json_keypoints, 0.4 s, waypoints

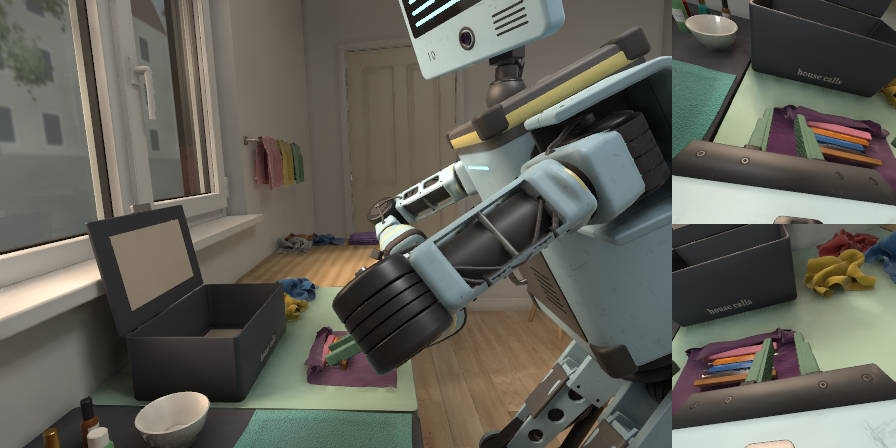R 441 -96 55, 88 1 -48, 0 -100 0, 29. L 440 98 53, 88 0 -48, 0 -100 0, 30. Base. Camera 332 792 389, 13 -98 -14, -99 -13 -5
{"right": {"points": [335.3, -96.2, 112.2, 440.7, -71.0, 55.0, 440.9, -120.0, 54.9]}, "left": {"points": [334.6, 98.6, 109.7, 440.1, 72.9, 52.7, 440.3, 123.3, 52.7]}, "base": [0.0, 0.0, 0.000]}

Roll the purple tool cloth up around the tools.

{"right": {"points": [335.8, -92.0, 122.2, 439.5, -68.7, 61.3, 437.2, -117.5, 58.4]}, "left": {"points": [335.7, 96.1, 119.8, 439.3, 73.5, 58.1, 436.5, 123.8, 55.6]}}
